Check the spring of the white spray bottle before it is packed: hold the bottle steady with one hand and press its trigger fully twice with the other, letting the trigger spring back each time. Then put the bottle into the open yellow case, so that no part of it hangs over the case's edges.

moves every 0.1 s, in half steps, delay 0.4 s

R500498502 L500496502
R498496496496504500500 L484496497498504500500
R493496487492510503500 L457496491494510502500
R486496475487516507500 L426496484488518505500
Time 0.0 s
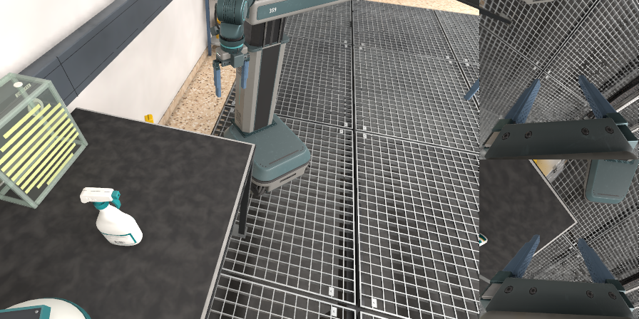C551 R495635427500600500585500552080e502572452 L696635435500600500585500552080e683572456

R479494466483522509500 L404494478485524507500
R477492460481526510500 L392494475485528507500
R474490458479526508500 L389492473485528507500
R472488456479526510500 L389490471483528509500
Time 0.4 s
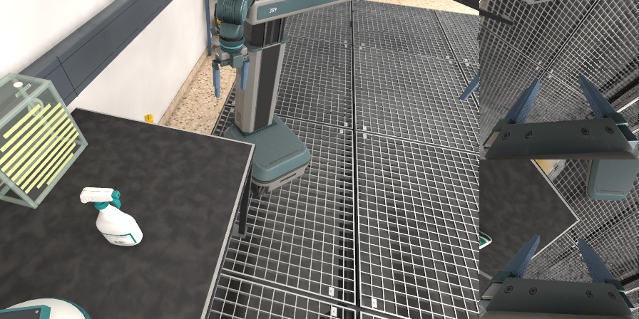C551 R494635425499600497588503548080e502572452 L691635433499600498588502548080e680572456

R468486456479528510500 L387490471481530510500
R468484454479528510500 L387488473481530510500
R466482455479528510500 L389486473483530509500
R464478455477528510500 L391484473483530509500
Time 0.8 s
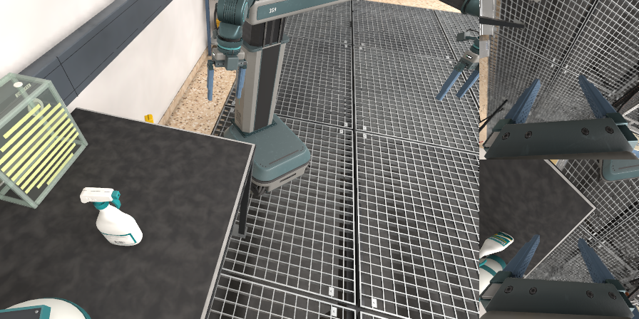C551 R488634415489598482595516527080e502572451 L665634427491599486596513527080e661572458

R464476455477528510500 L389484471483530509500
R462474453477528512500 L389482473481530510500
R460472451477528512500 L389480473481532510500
R458470451477530510500 L389478473481532510500
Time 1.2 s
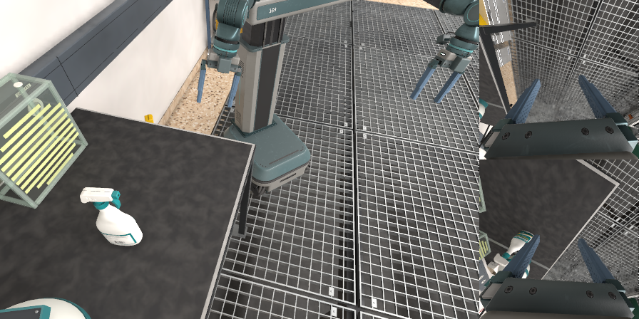C551 R482631406479594473597524507080e502572448 L645633421482596478598520506080e650572459

R458468453477530510500 L389478473481532510500
R458466453477530512500 L392476475481532510500
R458466453477530512500 L394476475481532510500
R456464451477528510500 L396474476481530510500
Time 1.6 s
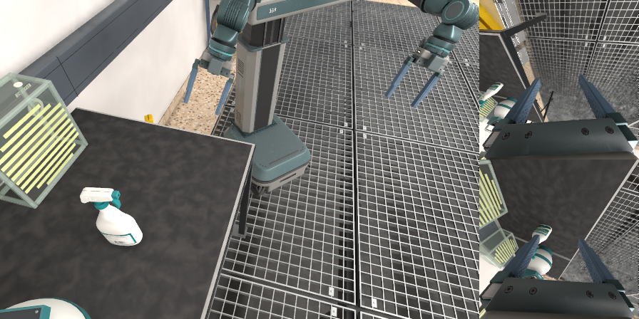C551 R474627395465586464594531483080e502572444 L622630415470591471595525481080e636572457

R456464451477528510500 L394474477481530510500
R458462451477530512500 L394474477481532510500
R460460451477530512500 L394472477481532510500
R462460449477530512500 L394472477481532510500
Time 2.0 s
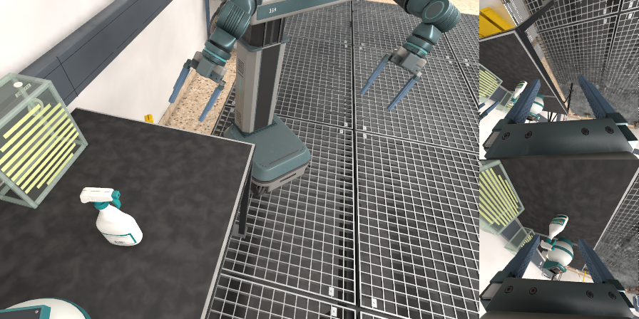C551 R465621385450577460585533458080e502572437 L599625409457584468586527457080e624572454

R462460449477530510500 L394472479481532510500
R462460447477530510500 L396472478481532510500
R464460447477530512500 L396470478481532510500
R465458445477530512500 L394470477481532510500
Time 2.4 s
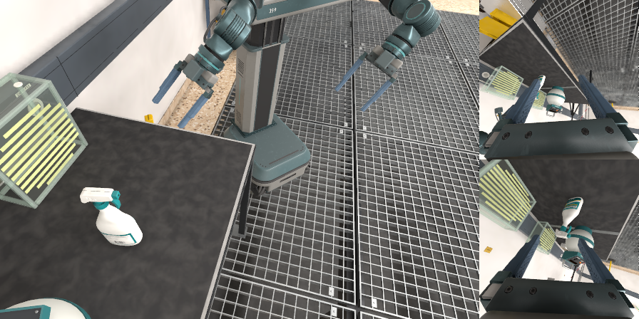C551 R456614374436566460571530436080e502572426 L577621403445577468572525435080e611572449

R467460442477530512500 L394470477483530509500
R469460440477528510500 L394472477483530509500
R473462438477528510500 L394472477481532510500
R475462438477528510500 L394472477481532510500
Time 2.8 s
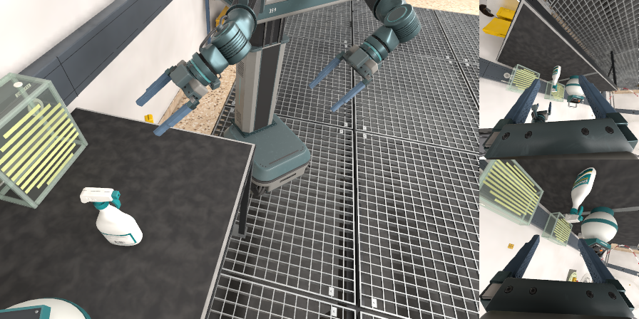C551 R448607362423554466553523418080e501572411 L554616398433569472553519417080e599572442

R477462434477528512500 L396472474481530510500
R481466441481526510500 L406476478485526507500
R486472451485522507500 L422480482487522507500
R492480471490514505500 L451484490490514505500
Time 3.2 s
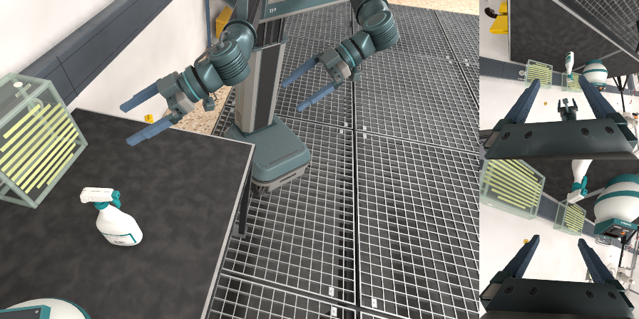C551 R441600349413543475533512406080e500572393 L532611393423561480532510406080e584572431

R497486488 L478488498
hold
L502494504500500500500
hold
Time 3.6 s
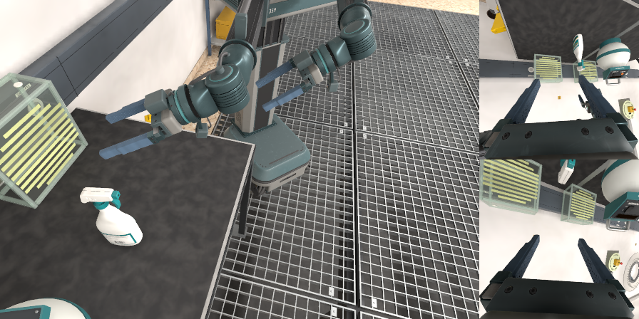C551 R437595337407535486516501401080e500572373 L513608388418555488514501401080e571572420

hold
L502496504
R502500504 L502502504
R502510504e500516498 L502512504e500516496
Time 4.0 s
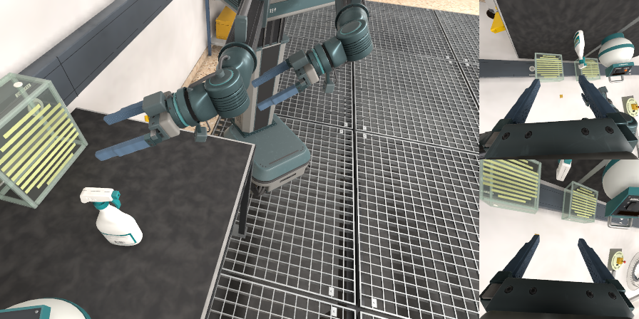C551 R437594336407534487515501401080e500572370 L512607387417555489513500401080e568572419

R502522504e500528498 L500524502e500528496
R500534502e498538498 L500534502e498538496
R500544502e498544498 L500544504e498544496
R500552504e496546498 L500554504e496546496
R500552504e496546498 L500556504e494546497
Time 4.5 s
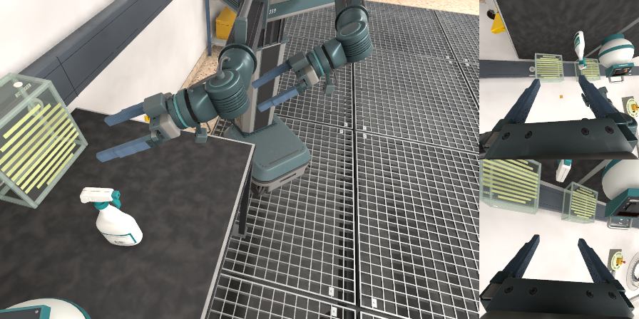C551 R437596336407534486515501401080e500574370 L512608387417555489513500401080e568574419

R500548504498500502500e498546498 L500550502e498546496
R500546504e498546498 L502548504e500546496
R500544504e500546498 L502546504e500546496
R500544504e500546498 L500546504e500546496
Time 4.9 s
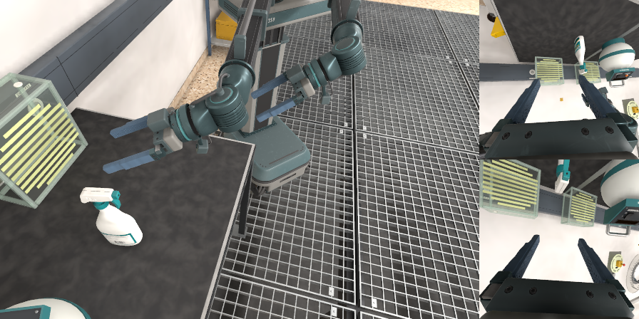C551 R437605336407535486515501401080e500582370 L512618387418556489513500401080e568582419

R502546502e500546496 L500548502e498546496
R502546502e500546498 L500548502e498546496
R500544504e500546498 L500546502e500546496
R500546504e498546498 L500548504e498546496
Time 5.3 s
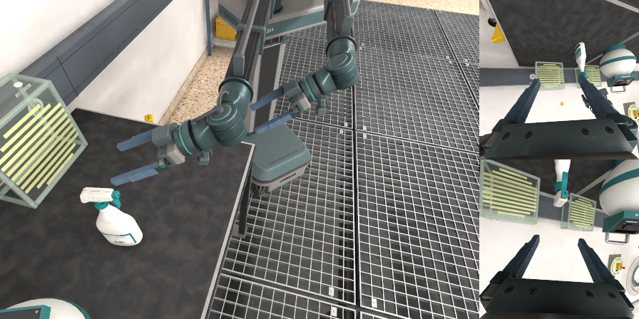C551 R437616336408536486515500401080e500592370 L512628387418556489513500401080e568592419

R500544504e498546498 L502546504e500546498
R500546502e500546498 L502548504e500546496
R500544504e500546498 L502546502e500546496
R500546504e500546498 L500548502e498546496
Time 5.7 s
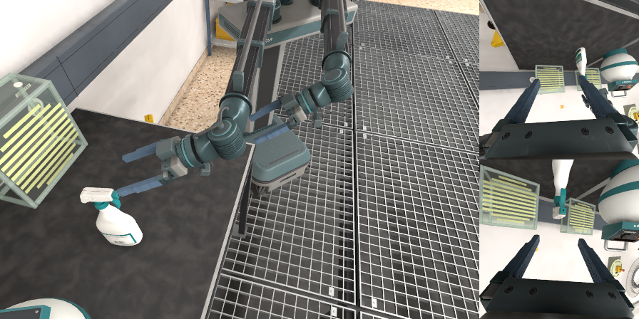C551 R437626336408536486515500401080e500602370 L512638387418556489513500401080e568602419

R500544504e500546498 L500546502e498546496
R502540502e500546498 L500542504e500546498
R502530502e502544498 L500532504e504544498
R502518502e502530498 L500520502e502530498
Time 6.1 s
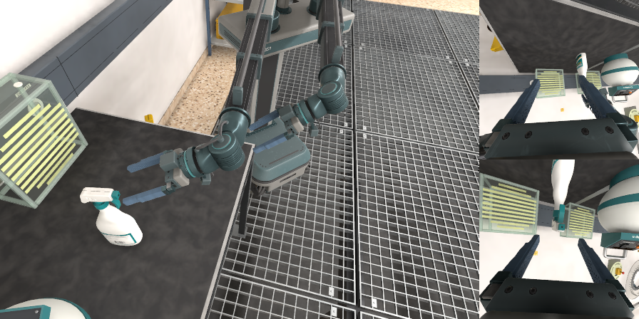C551 R437636336408536486515500401080e499612370 L512648387418556489513500401080e568612419

R500504504e500514498 L500506502e500514496
R500496504
hold
hold
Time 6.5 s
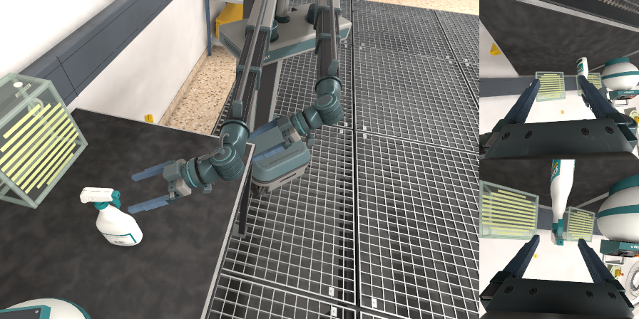C551 R437645336407535486515500401080e500622370 L512657387417555489513500401080e568622419

hold
R480496506500506500500
R456498506500512498500
R438500501500510498500
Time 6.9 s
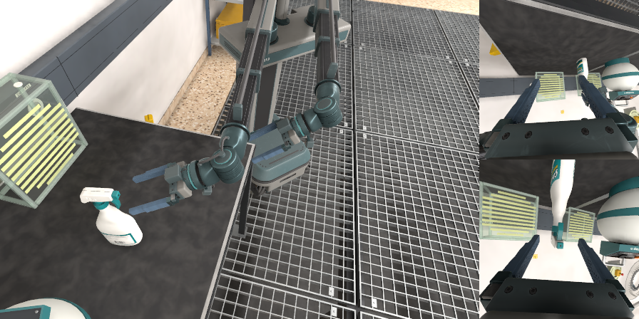C551 R437646336407534486515500401080e500624370 L512659387417555489513500401080e568624419

R430498498
R427494496 L502496504
R427494496
R439494495
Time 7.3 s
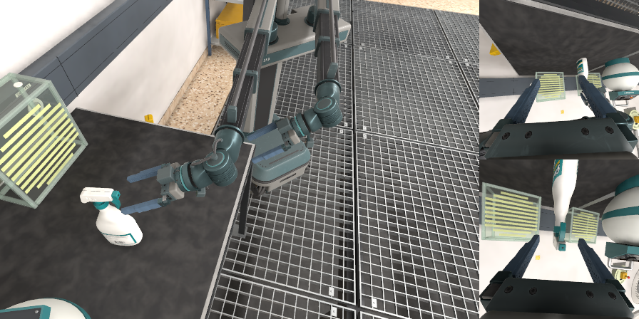C551 R431647336407535491510500400080e496624368 L512659387417555489513500401080e568624419

R452494498500500500460
R468494499500500500460
R478494502500500500460
R490494503
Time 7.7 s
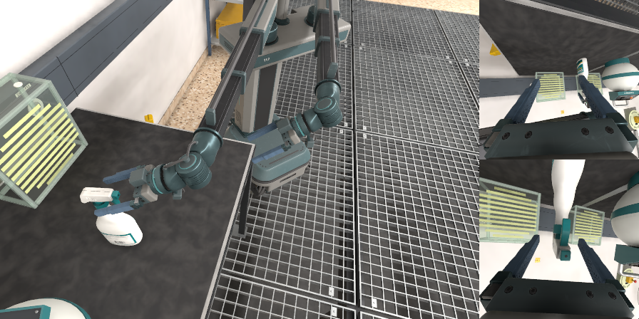C551 R416647335407536492509500400080e483624365 L512659387417555489513500401080e568624419

R498492502500500500460
R500492502500500500460
R502494502500500500460
hold
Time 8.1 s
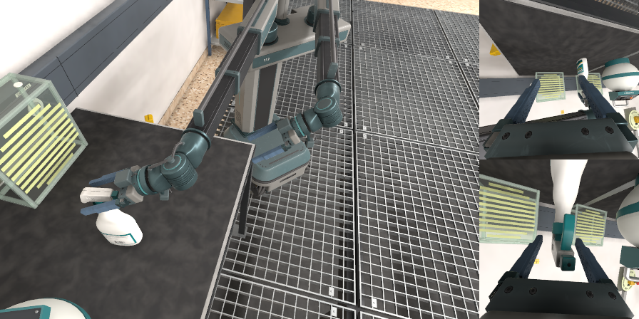C551 R410647334407536492509501400060e476624364 L512659387417555489513500401080e569624419

hold
R500494504
hold
hold
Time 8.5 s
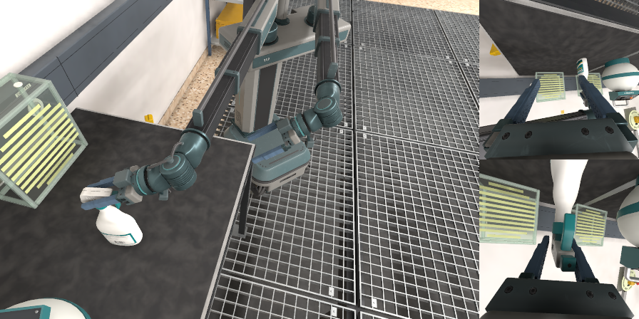C551 R410647334407536492509501400039e475624364 L512659387417555489513500401080e568624419

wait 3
R510478505499500508500
R520462504499500516500
R527450506498500520500
R525450506497500518500
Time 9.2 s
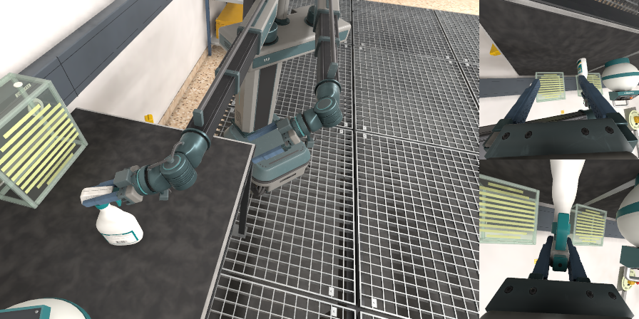C551 R410647334407536492509500400024e476624364 L512659387417555489513500401080e568624419

R517464507499500512500
hold
hold
R500488502498500502500
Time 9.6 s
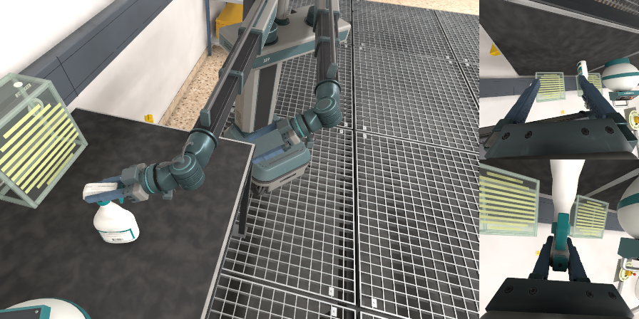C551 R414640334403524491509500400024e481624365 L512659387417555489513500401080e569624419

hold
hold
hold
hold
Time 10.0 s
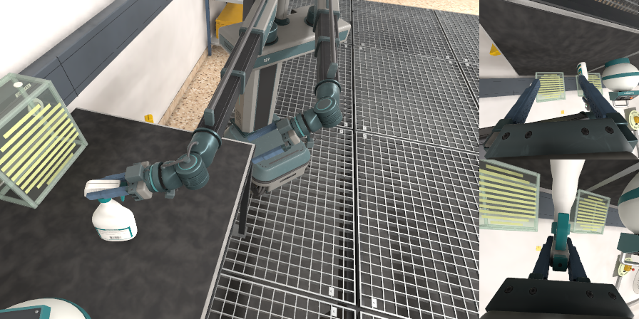C551 R415639335403523491509501400024e482624365 L512659387417555489513500401080e569624419

R505490512500492502500 L495494506500502500500
R508490519500482502500 L489494509
R512490529500472502500 L481494514500502500500
R519490533500466502500 L479494516500502500500
R527490536500464502500 L477496516500504500500
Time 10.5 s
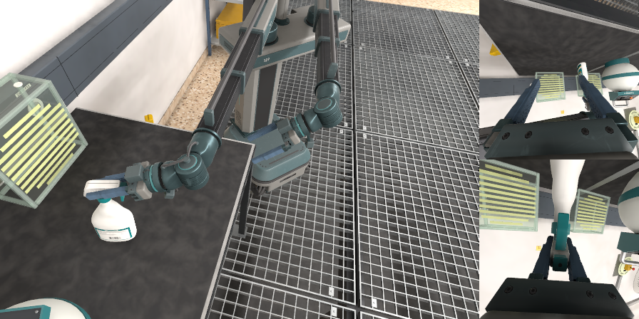C551 R415639335403522490511500401024e482624367 L512659387417555490513500401080e568624419

R533490535500464502500 L477496516500504500500
R539490537500464502500 L475496514500504500500
R543490541500464502500 L475496514498504500500
R550490544500464502500 L477496516
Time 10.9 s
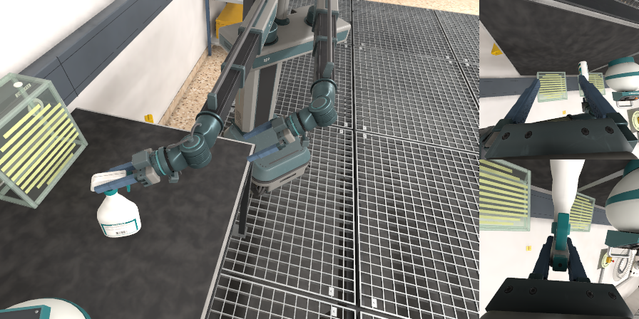C551 R418639339407522471530500405024e483624380 L508659389417555491511500401080e566624420

R552490544500464502500 L477494516500504500500
R554490548500464502500 L477494516
R554492550500464502500 L477496514500504500500
R559492553500462502500 L477496516
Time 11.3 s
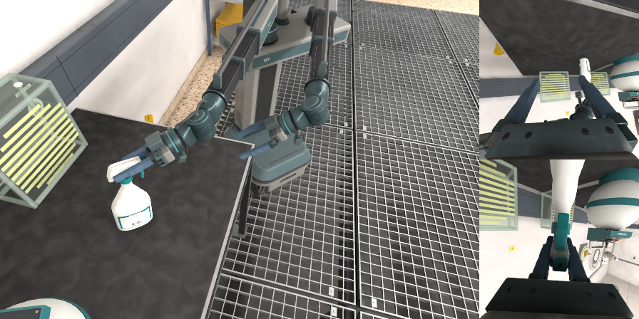C551 R426639347418522448554500416024e485624402 L503659392417556493508500400080e561624420

R559490555500464502500 L477496516500504500500
R557490556498466502500 L479496516
R553490554498468502500 L481496514500504500500
R544490549498472502500 L483496511
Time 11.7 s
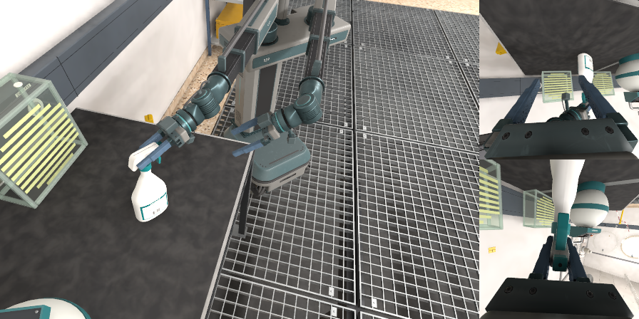C551 R437639356435523428574500433024e487624423 L498659394417556495506500400080e557624422

R536490545498478502500 L485496509
R531492540500480502500 L489496509498502500500
R529494540500480502500 L489496511
R532500542504478500500 L487494511500502500500
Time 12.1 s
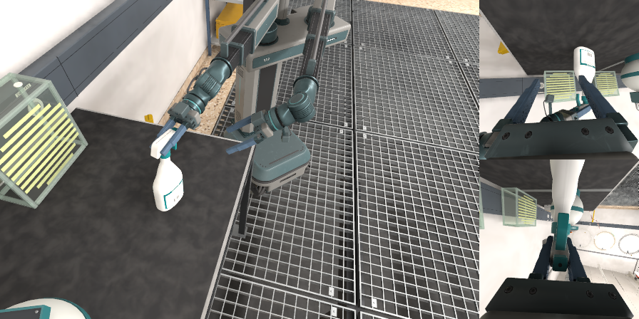C551 R449639367454523414588500453024e487624443 L493659397417556498503500400080e553624423

R538510545508474499500 L485494511500502500500
R540518549512472499500 L483496513500504500500
R542520551512470499500 L481496514
R538516551512470499500 L481496514500502500500
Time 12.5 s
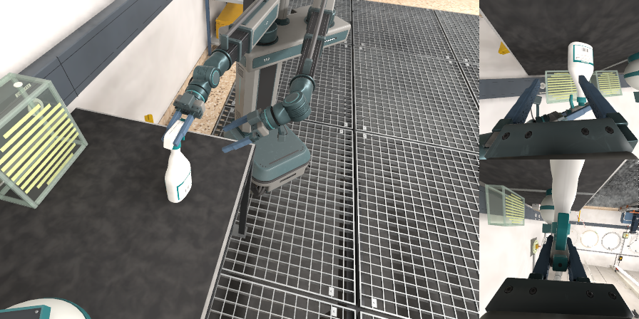C551 R455639374467523409594500466024e487624454 L490660398417556498502500400080e550624423

R534510547508474499500 L485496511500502500500
R526504542504482502500 L491496509
R519498535502488502500 L493496507
R510496521500492500500
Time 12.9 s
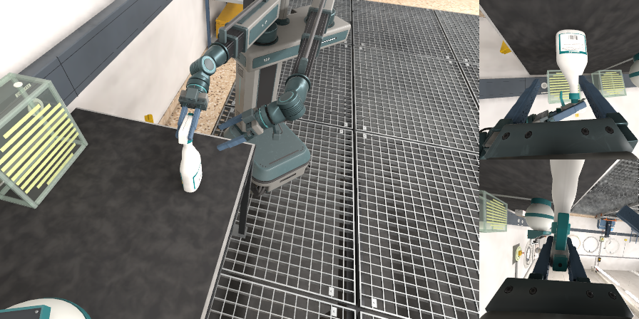C551 R463645384487532406599500486024e484624465 L487660400417556500500500400080e547624424

hold
R500494504
hold
hold
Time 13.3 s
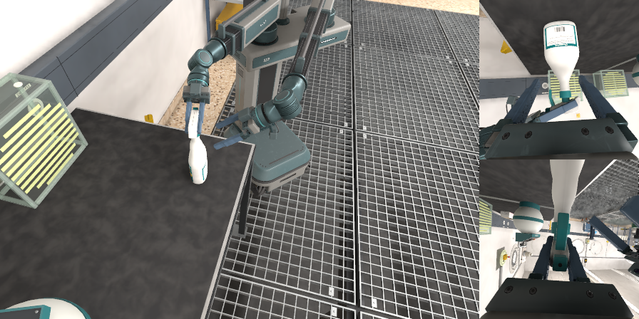C551 R468646392498536407600501498024e483624472 L484660401418557501499500400080e544624425

hold
hold
R502494506
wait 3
L480494506500502502500
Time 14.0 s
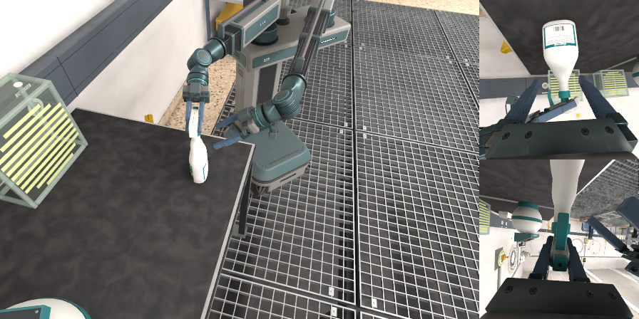C551 R468646392499535407600500499024e482624473 L484660401418557501499500400080e544624425

L456490508500502504500
L438492507
L434494505
L440496505
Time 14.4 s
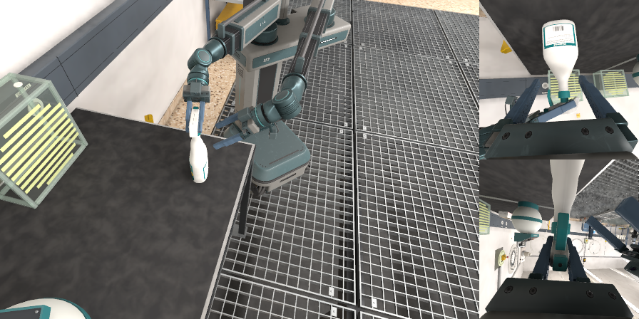C551 R468646392499535406600500499024e482624473 L484660401418557501499500400080e544624425

L450496504
L466496505
L478496504
L492494499
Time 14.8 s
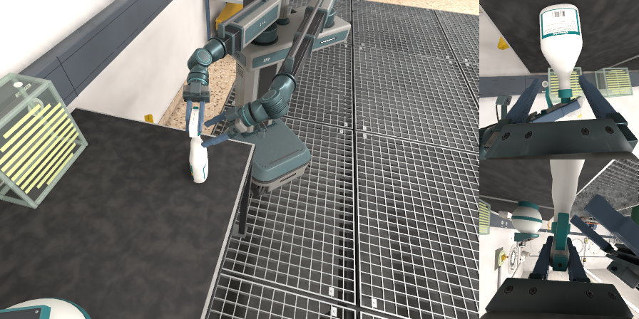C551 R468646392499535406600500499024e482624473 L473659402417555502498501400080e534624424

L498494494
hold
L502496500
hold
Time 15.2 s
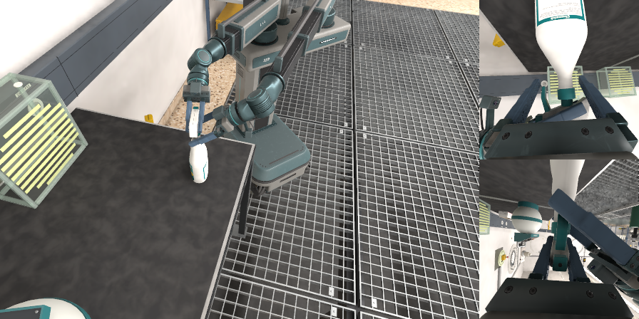C551 R468646392499535406600500499024e482624473 L465659402417556502498500400080e527624424

hold
L500496504498500500460
L500496504498500500460
L500496504500500502460
hold
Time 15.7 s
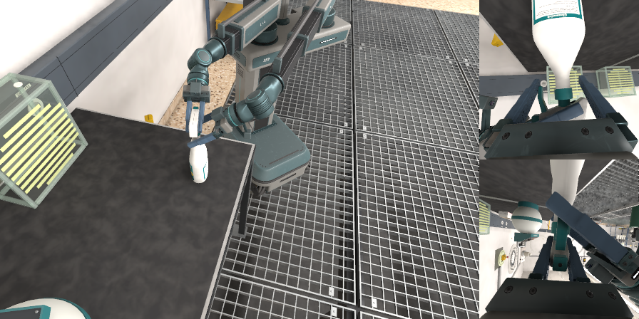C551 R468646392499535406600500499024e482624473 L465659401417555502498500400080e527624423

hold
L502496500500500502460
L504496496500500502460
L500490502502500504460
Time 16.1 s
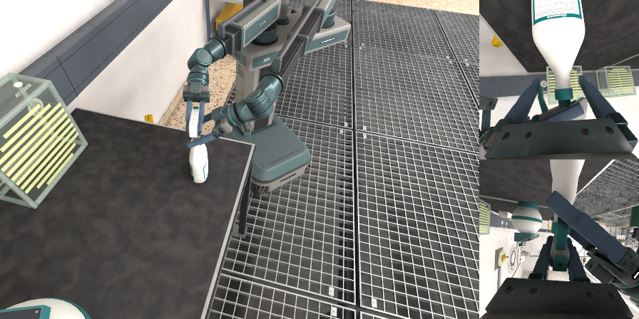C551 R468646392499535406600500499024e482624473 L465659401417556501498500400079e527624424

L502490500502498504490
L502490500502498504490
L502490500502500504490
hold
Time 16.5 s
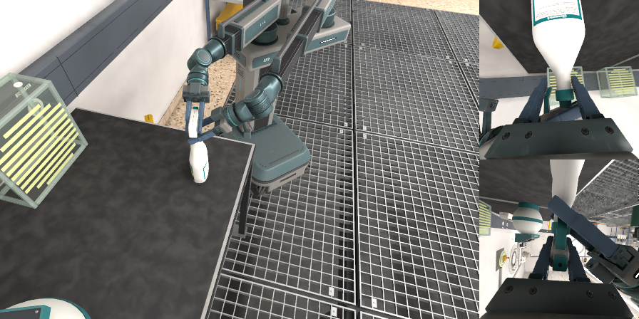C551 R468647392499536407600499498024e482624473 L464660402418557501498499400050e526624424

hold
hold
hold
L502490502502498504530
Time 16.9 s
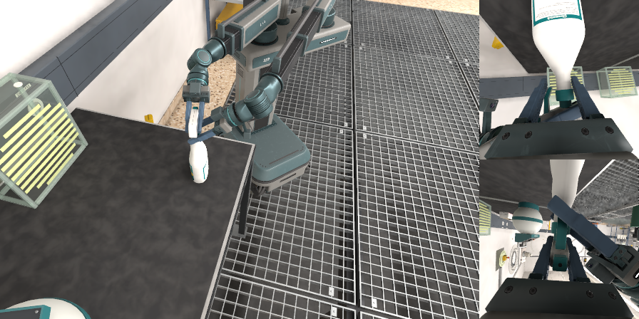C551 R468647392499536407600500498024e482624473 L464660402418557501498499400050e526624424

hold
hold
hold
hold
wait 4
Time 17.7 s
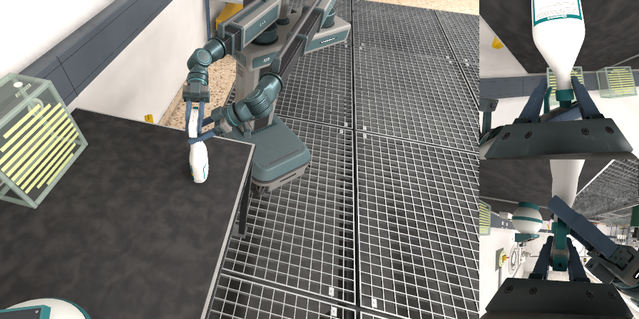C551 R468647392499536407600500499024e482624473 L464660402418557501498499400050e526624424

R500494506
hold
hold
hold
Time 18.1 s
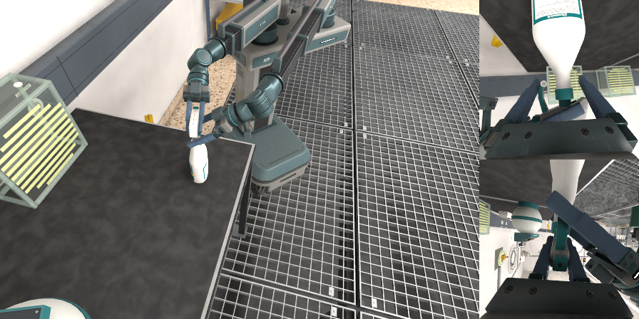C551 R468646392499535406600500499024e482624473 L465659401417555501498500400080e527624424

L502496502500500500460
L502496502500500500460
L502496504500500500460
hold
L502496498498500500460
L502494498498500502460
L500490502500500504490
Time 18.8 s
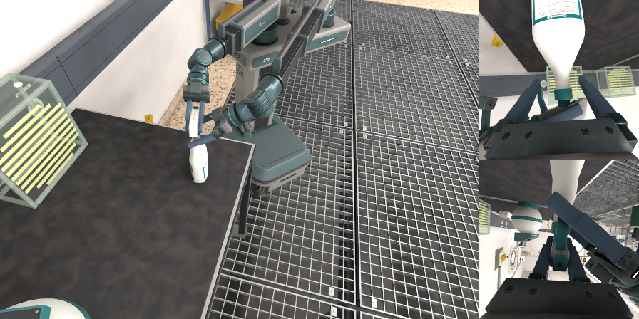C551 R468646392499535406600500499024e482624473 L465659401417556502498500400078e527624423

L502492502500500504490
L502492500500500504490
hold
hold
